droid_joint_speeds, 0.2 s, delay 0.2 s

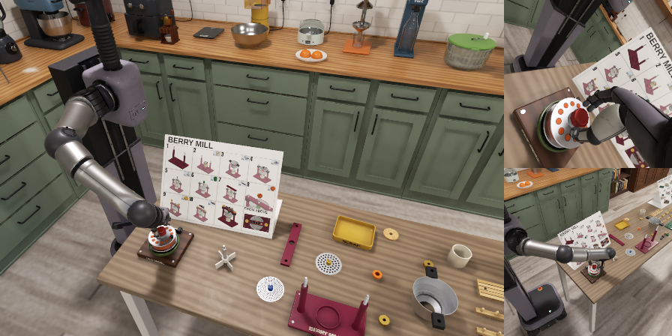R joints 109 56 39 67 149 82 56, 455 -330 97, 0 -1 -100, -40 92 -1, 41, tips 13 13 104, 20 66 105, 5 66 105, -8 34 55. Torso joints 807. Base. Camera 1037 -807 921, -36 68 -64, 89 46 -1

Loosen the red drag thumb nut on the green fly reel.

[0.78, 0.70, -0.49, 0.92, -0.84, -1.25, 2.07, 0.49, 0.000, 0.000, 0.000, 0.000, 0.000, 0.000, 0.000, 0.000, 0.000, 0.000, 0.000, 0.000, 0.000, 0.000, 0.000, 0.00]
